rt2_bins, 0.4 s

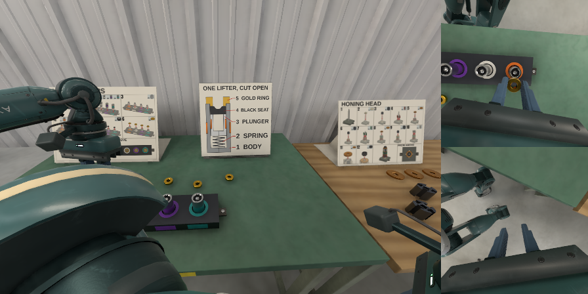R 289 -100 66, 0 1 -100, 99 -17 0, 30. L 88 451 109, -22 -15 -96, -57 82 1, 28. Base. Head 42 33. Camera 96 60 384, 62 56 -55, 67 -74 0

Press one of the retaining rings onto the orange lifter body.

0 128 128 128 128 128 128 186 115 118 120 128 128 128 255 128 128 128 128 128
